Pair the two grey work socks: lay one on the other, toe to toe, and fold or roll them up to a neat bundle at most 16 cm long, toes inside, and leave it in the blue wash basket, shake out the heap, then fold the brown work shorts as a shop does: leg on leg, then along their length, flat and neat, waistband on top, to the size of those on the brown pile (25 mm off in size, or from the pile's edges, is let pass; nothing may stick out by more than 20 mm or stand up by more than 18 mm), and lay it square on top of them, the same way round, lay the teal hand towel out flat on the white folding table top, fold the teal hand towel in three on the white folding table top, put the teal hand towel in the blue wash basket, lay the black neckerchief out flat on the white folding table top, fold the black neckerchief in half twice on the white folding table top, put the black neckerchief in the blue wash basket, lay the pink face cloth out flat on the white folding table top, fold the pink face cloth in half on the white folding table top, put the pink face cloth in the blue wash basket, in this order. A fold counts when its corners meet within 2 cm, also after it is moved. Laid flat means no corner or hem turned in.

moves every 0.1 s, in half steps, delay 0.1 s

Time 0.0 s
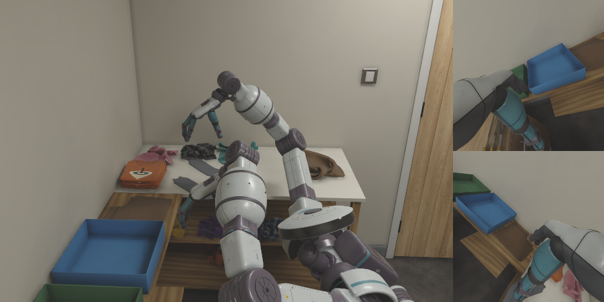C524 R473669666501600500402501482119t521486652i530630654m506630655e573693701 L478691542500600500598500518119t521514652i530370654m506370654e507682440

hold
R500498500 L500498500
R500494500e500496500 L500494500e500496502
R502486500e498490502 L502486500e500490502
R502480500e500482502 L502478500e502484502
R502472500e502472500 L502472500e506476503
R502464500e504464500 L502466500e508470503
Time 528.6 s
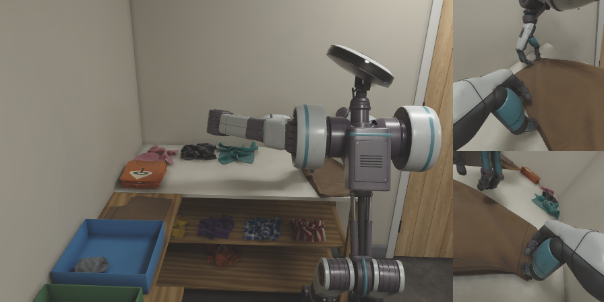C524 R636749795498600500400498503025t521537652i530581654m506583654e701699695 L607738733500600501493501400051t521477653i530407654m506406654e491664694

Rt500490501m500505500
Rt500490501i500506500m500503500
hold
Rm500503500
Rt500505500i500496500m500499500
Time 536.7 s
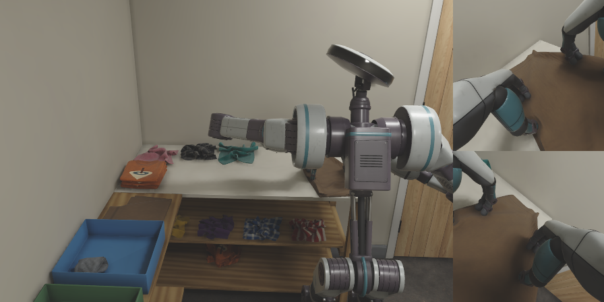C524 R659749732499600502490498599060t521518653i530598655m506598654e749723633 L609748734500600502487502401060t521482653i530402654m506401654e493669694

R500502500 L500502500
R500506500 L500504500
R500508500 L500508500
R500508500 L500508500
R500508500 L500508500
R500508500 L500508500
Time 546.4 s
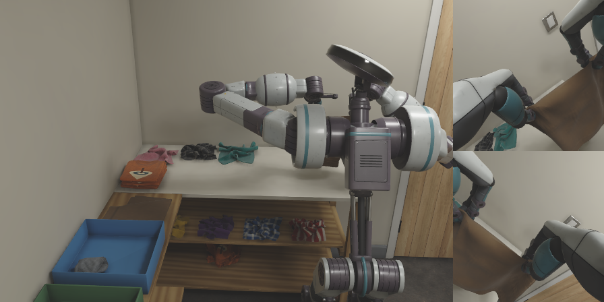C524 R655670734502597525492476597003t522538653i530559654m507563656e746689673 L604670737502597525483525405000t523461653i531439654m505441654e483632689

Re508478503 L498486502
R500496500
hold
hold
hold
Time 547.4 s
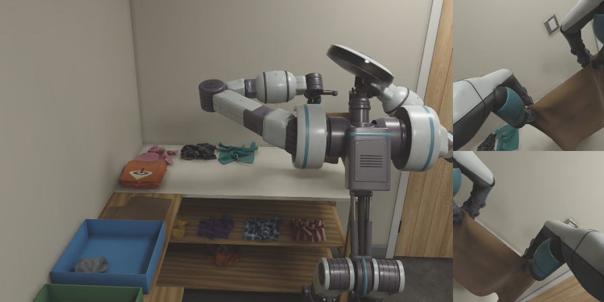C524 R654667734502597525492475597003t522538653i530559654m507563656e747687673 L604667737502597526483526405000t523461653i531439654m505441654e483631688

hold
hold
hold
hold
hold
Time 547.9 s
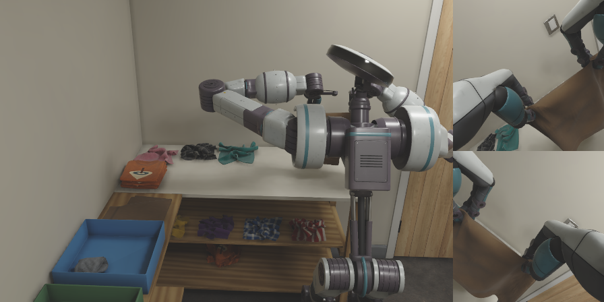C524 R654667734502597525492475597003t522538653i530559654m507563656e747687673 L604667737502597526483526405000t523461653i531439654m505441654e483631688

hold
hold
hold
hold
hold
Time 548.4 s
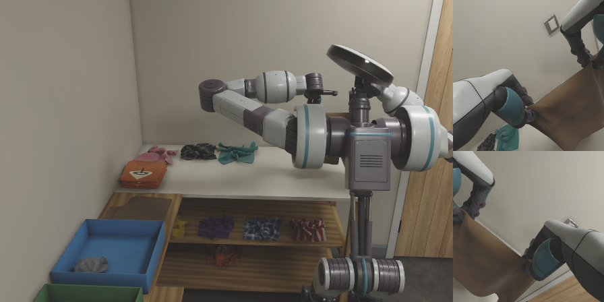C524 R654667734502597525492475597003t522538653i530559654m507563656e747687673 L604667737502597526483526405000t523461653i531439654m505441654e483631688

hold
hold
hold
hold
hold
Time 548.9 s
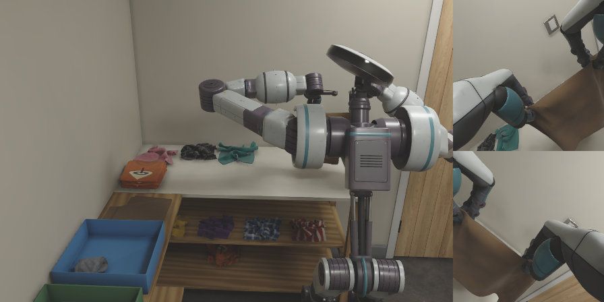C524 R654667734502597525492475597003t522538653i530559654m507563656e747687673 L604667737502597526483526405000t523461653i531439654m505441654e483631688

hold
hold
hold
hold
hold
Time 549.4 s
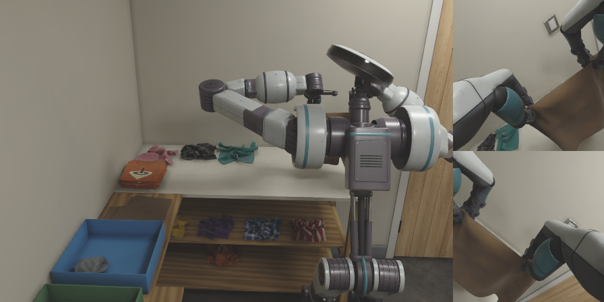C524 R654667734502597525492475597003t522538653i530559654m507563656e747687673 L604667737502597526483526405000t523461653i531439654m505441654e483631688

hold
hold
hold
hold
hold
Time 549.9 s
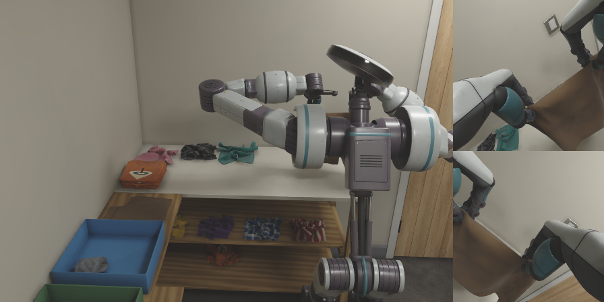C524 R654667734502597525492475597003t522538653i530559654m507563656e747687673 L604667737502597526483526405000t523461653i531439654m505441654e483631688

hold
hold
hold
hold
B500500502
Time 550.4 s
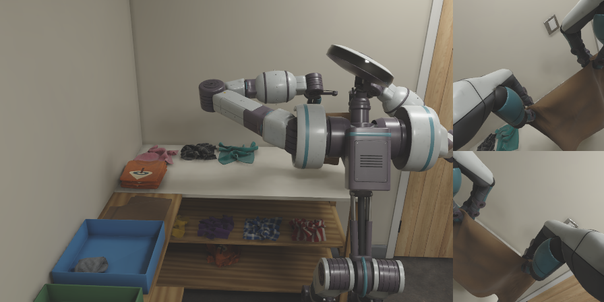C524 R654667734502597525492475597003t522538653i530559654m507563656e747687673 L604667737502597526483526405000t523461653i531439654m505441654e483631688

B501500508
B502499515
L498500500 B502498523
B503498529
B504498537
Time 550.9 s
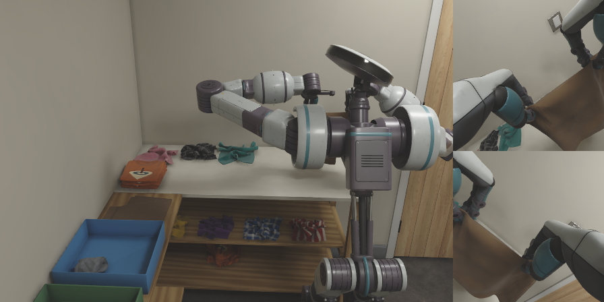C524 R647668736501597525487475596003t522538653i530559654m507563656e742687682 L597668737500597526488526404000t523461653i531439654m505441654e477631681

B505498543
B505497550
B506497555
B506497561
B507497567
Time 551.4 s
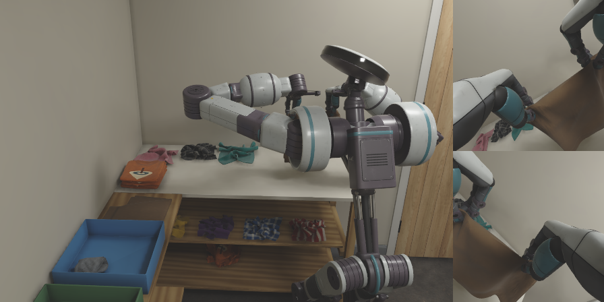C524 R621667742496597525471475592003t522538653i530559654m507563656e723687706 L572667734496597525504526403000t522461653i531439654m505440654e462631657

B508496572
B508496576
B508496579
B509496582
B509495584
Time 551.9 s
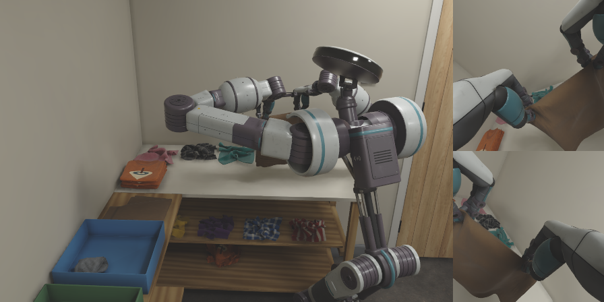C524 R580668742490597523448475582003t522538653i530559654m507563656e686687735 L534668721490597523530526408000t522461653i531439654m505440654e449631616

B509495587
B509495588
B510495589
B510495589
B510496589
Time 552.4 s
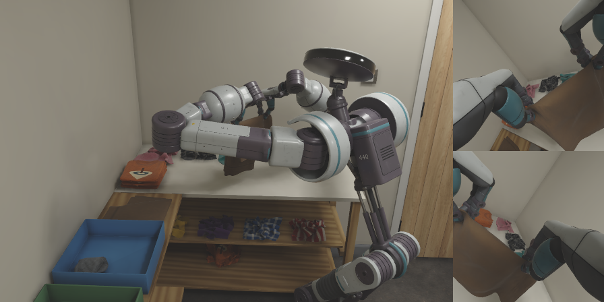C524 R533667728483597519425475561003t523538653i530559654m507563656e636687754 L497667694483597519557526422000t521461653i531439654m505440654e448631568

B509496587
B509496585
B509495583
R502498500 B509496580
B508496577
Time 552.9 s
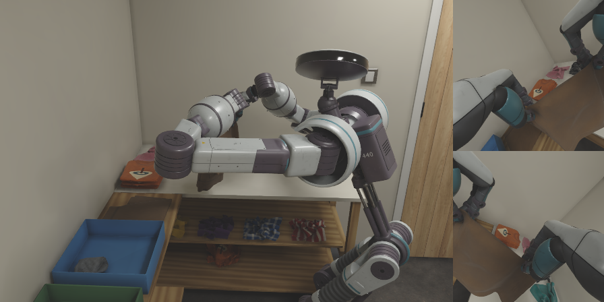C524 R494667700478597513410475536003t523538653i530559654m507562656e585687757 L469667657478597513578526443000t521460653i531439654m505440654e462631522

B508496573
B507496568
B507497563
B506497557
B506497552
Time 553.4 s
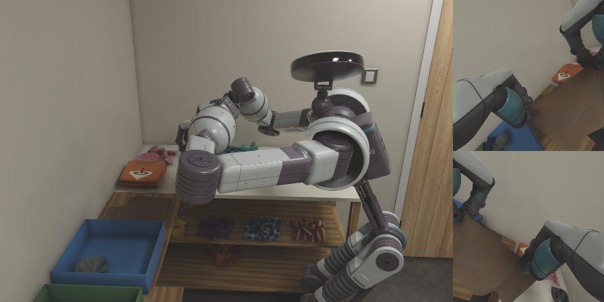C524 R470667671476597507404475512003t523538653i530559654m507562655e545687748 L457667622475597507590526464000t521460653i531439654m505440654e481631491

Rm500487493 B505497545
B504498539
B503498532
B502499525
B502499517
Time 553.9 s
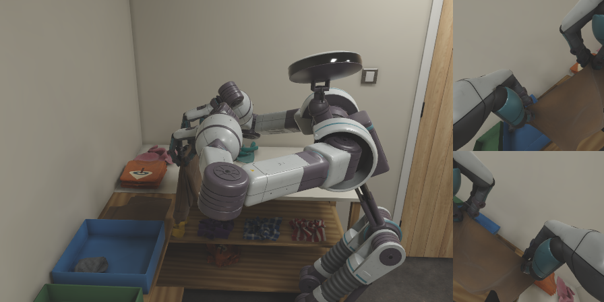C524 R459667651475597504403475498002t524537653i530559654m505561655e525687739 L453668601475597504594526477000t521460653i531439654m505440654e496631476

B501499510
hold
hold
hold
hold
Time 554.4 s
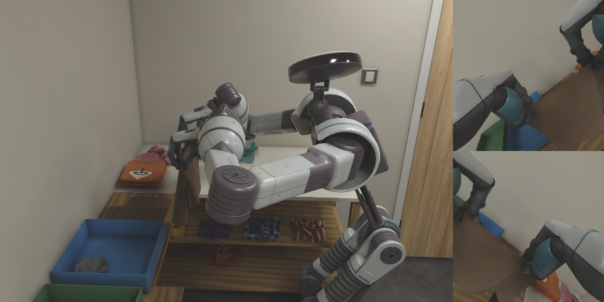C524 R458667647475597503403475496002t524537653i530559654m505561655e522687738 L453667598474597503595526480000t521460653i531439654m505440654e498631474

hold
hold
hold
hold
hold
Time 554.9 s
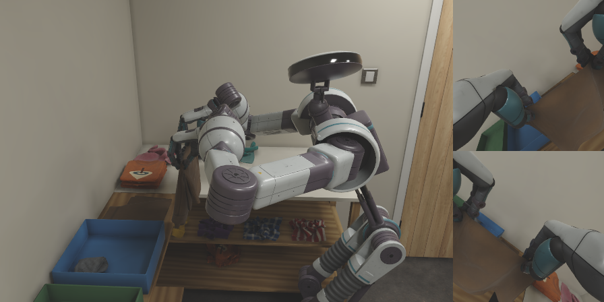C524 R458667647475597503403475496002t524537653i530559654m505561655e522687738 L453667597474597503595526480000t521460653i531439654m505440654e498631474

R500500500 L500500500
hold
hold
hold
hold
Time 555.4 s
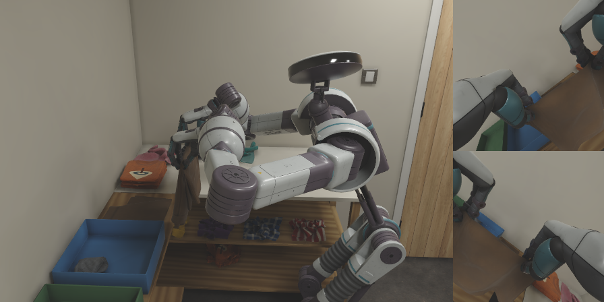C524 R458668647475597503403475496002t524537653i530559654m505561655e522687738 L453668597474597503595526480000t521460653i531439654m505440654e497631475

hold
hold
hold
hold
hold
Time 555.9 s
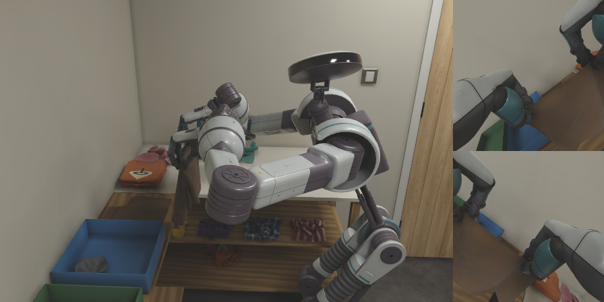C524 R458668647475597503403475496002t524537653i530559654m505561655e522687738 L453668597474597503595526480000t521460653i531439654m505440654e497631475

hold
hold
hold
R499498508500500502500 L499498508500500502500
R496496520500500504500 L496496518500500504500
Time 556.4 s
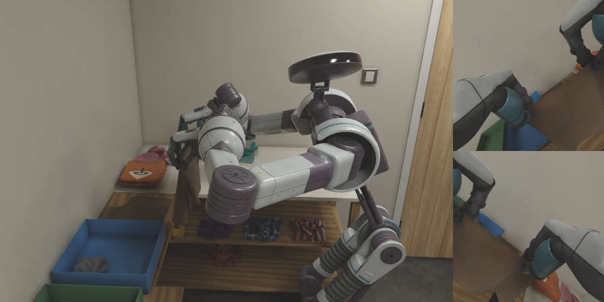C524 R458668647475597503403475496002t524537653i530559654m505561655e523687738 L453668598474597503594526480000t521460653i531439654m505440654e497631475

R491496533501498506500 L493496530501500506500
R486496543501498508500 L488496539501498508500
R482496549501498512500 L482496545501498510500
R475498550501498514500 L478496546501498512500e468492549
R472498544501498514500 L474498542501498514500
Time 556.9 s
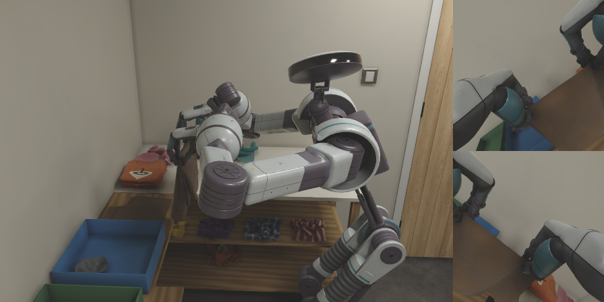C524 R454667656468595503405468494002t524538653i530559654m505561655e533687746 L450667607468595503593532481000t521460653i531439654m505440654e490631485

R469498537501500514500 L471498534501498516500
R463500531503500516500 L463502527501500516500
R458504526502500518500 L460502525503500516500t504466487
R452504526502500518500 L454504524503500516500
R450504526501500516500 L450504524501500516500e486512519
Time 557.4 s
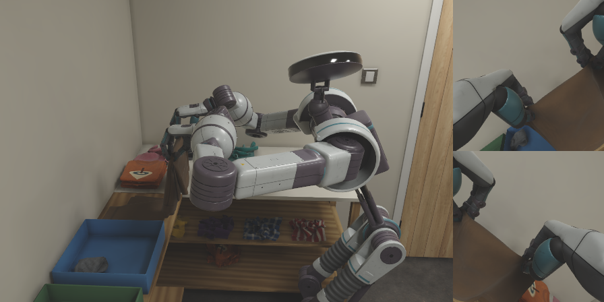C524 R444667665456590504410456494002t524538653i530559654m505562655e540690750 L440666615456590504588544482000t521460653i531439654m505440654e485633492

R448502523501500516500e516510505 L446504521500500518500e488508517
R446504521500500518500e514510503 L444504519502500518500e491510515
R444504517502500518500 L445504513503500516500e493514511
R445508513503500516500 L445506509503500516500e493518511
R443506509503500516500 L443504507501500516500e496514504
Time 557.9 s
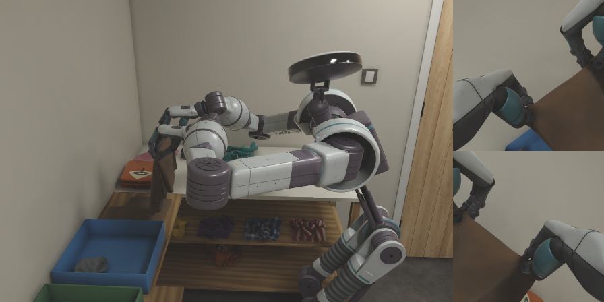C524 R430667670444583505417444493002t524538653i530559654m505562655e542693750 L426667620444583505581556483000t521460653i531439654m505440654e482636497

R445508505501500516500 L445508505501500514500e495516506
R445504505501500516500 L446502503501500514500e498512502
R447512505501500512500 L448512501501502512500e498518504
R446506503501500512500 L446506501501502512500e498516504
R447512503501500512500 L446512501501500512500e495518506
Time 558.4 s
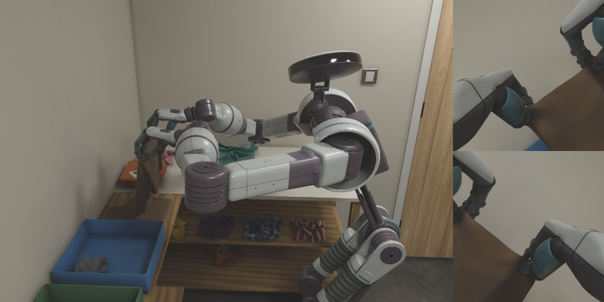C524 R415669672435576506424435493002t524538653i530560654m505562655e540698746 L411669622435576505574565483000t521459653i531439654m505440654e481640499

R446512503503500512500 L446512501503500512500e495518510
R446512503503500512500 L446512503503500512500m502510494e495518510
R446514503501500512500 L446512501501500512500e495518510
R447516503501500512500 L446514501501500510500e495518512
R451514504501500510500 L450514502501500510500e495518512
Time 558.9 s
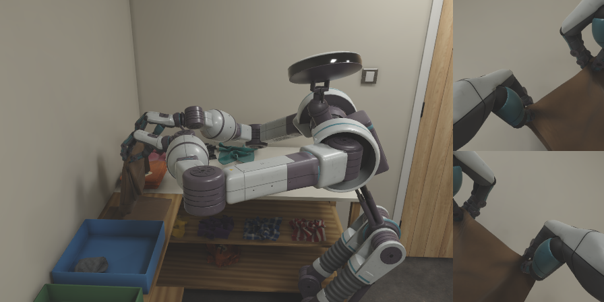C524 R401672672428569506431428492002t524538653i530560654m505562655e536702740 L397672623428569506567572484000t521459653i531439654m506440654e479644502

R457510504501500508500 L458512502501500510500e495516512
R468510501501500508500 L468510501
R478504502 L478504500501500506500
L488502499
hold
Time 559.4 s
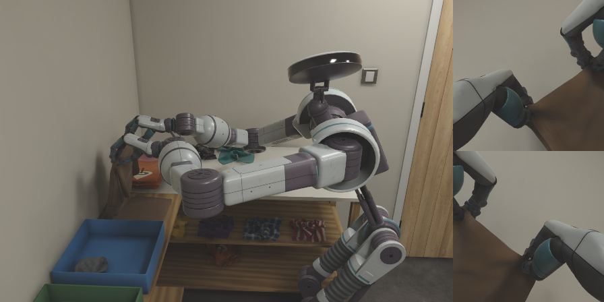C524 R392674673424565507435425492002t524538653i530560654m505562656e534705737 L388674623424564506563576485000t521459653i531439654m506440654e478647504

R502498500
L502498498
hold
Re501490508
Re502466524
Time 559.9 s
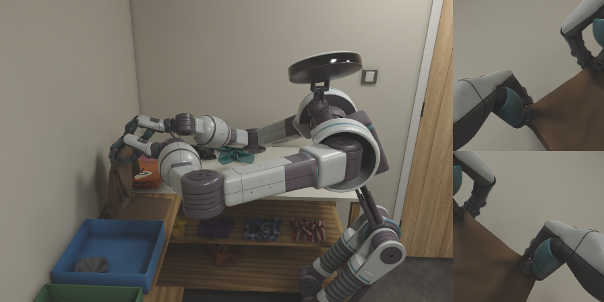C524 R392674673424565507435425492002t524538653i530560654m505562656e534704737 L387674623424564507563576485000t521459653i531439654m506440654e478648504

R500498500e501446538
Re500438540
R500500500500498500500e501438538
R500498500e501436536
R502500500e499436532
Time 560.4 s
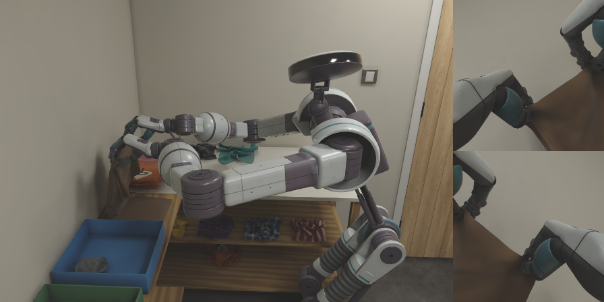C524 R391674673424564507435424492002t524538653i530560654m505562656e533690746 L387674623424564507563576485000t521459653i531439654m506440654e478647504

Re498436528
Re496436524
Re496438522
R500498500e496440518
Re497440516
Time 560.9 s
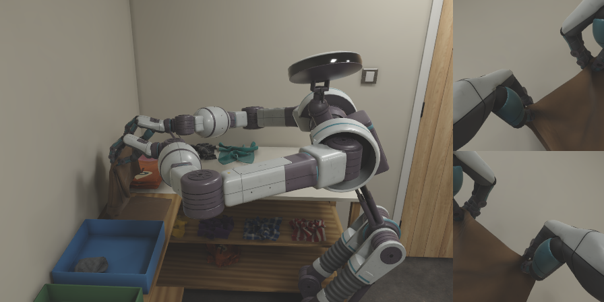C524 R392674673424564507435424492002t524538653i530560654m505562656e532674752 L387674623424564507563576485000t521459653i531439654m506440654e478648504

Re497438514
Re495440512
Re495442510
Re495442508
Re495440506
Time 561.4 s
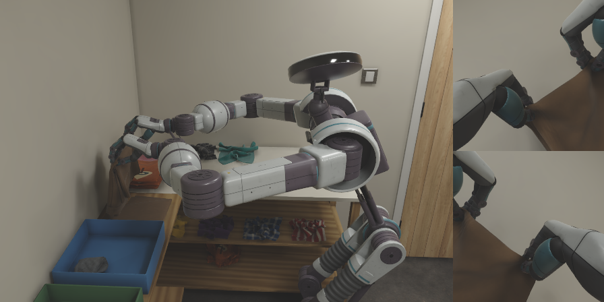C524 R392674673424564507435424492002t524538653i530560654m505562656e531659754 L387674623424564507563576485000t521459653i531439654m506440654e478648504

R502498498e496442504
Re496444502
Re494442499
Re494440497
Re491440493
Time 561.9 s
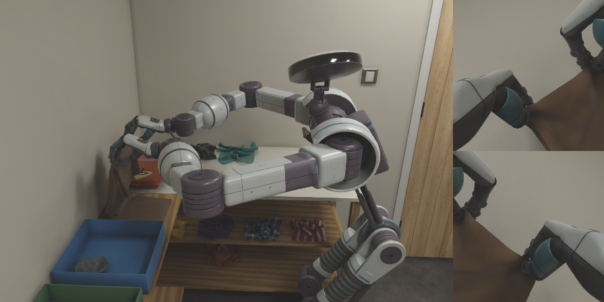C524 R392674673424564507435424492002t524538653i530560654m505562656e530645754 L387674623424564507563576485000t521459653i531439654m506440654e478648504

Re493440493
Re493442491
Re495450492
hold
hold
